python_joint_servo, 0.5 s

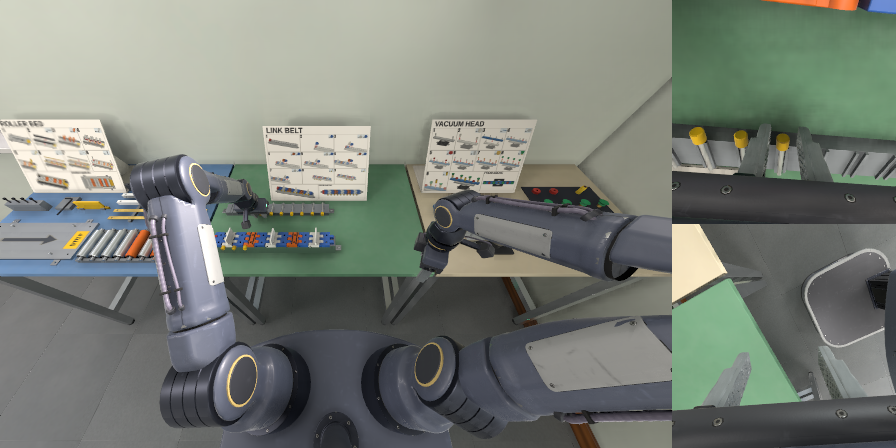R joints 25 5 30 127 -28 54 -46, 321 -233 191, 0 0 -100, -93 37 0, 67. L joints 3 55 -17 79 -3 24 -11, 628 307 28, 34 0 -94, 0 100 0, 26. Torso joints 584. Base. Head 0 53. Camera 47 0 740, 60 0 -80, 0 -100 0
right.servo_j([0.445, 0.085, 0.529, 2.214, -0.494, 0.949, -0.799])
right.gripper.move(0.067)
left.servo_j([0.055, 0.953, -0.293, 1.373, -0.054, 0.420, -0.197])
left.gripper.move(0.026)
torso.move(0.584)
base.move(0.000, 0.000, 0.000)
head.move(0.000, 0.925)

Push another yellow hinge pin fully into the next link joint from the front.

left.servo_j([0.055, 0.953, -0.293, 1.372, -0.054, 0.422, -0.197])
left.gripper.move(0.000)
head.move(0.003, 0.923)
